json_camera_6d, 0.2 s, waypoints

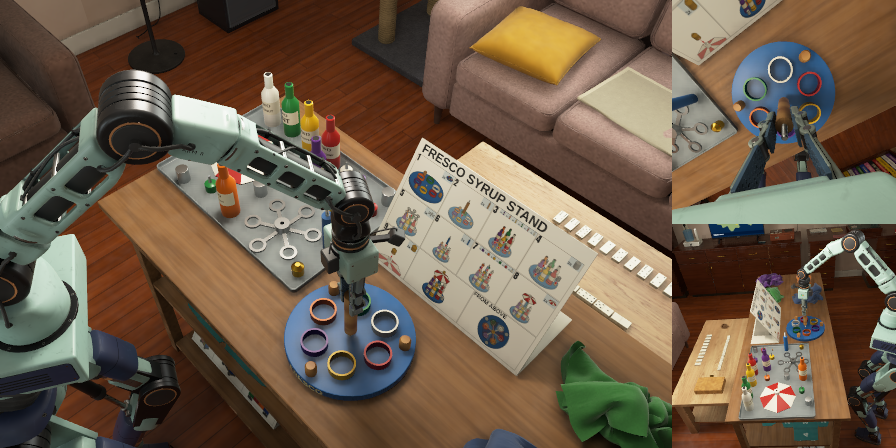R 29 142 1237, 2 65 76, 45 67 -59, 24. Base. Camera 1184, -1 -65 -76
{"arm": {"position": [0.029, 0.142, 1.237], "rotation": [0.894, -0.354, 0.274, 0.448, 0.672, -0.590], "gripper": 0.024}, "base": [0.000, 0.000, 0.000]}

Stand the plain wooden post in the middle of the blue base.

{"arm": {"position": [0.029, 0.143, 1.240], "rotation": [0.894, -0.355, 0.274, 0.448, 0.672, -0.590], "gripper": 0.000}, "base": [0.000, 0.000, 0.000]}
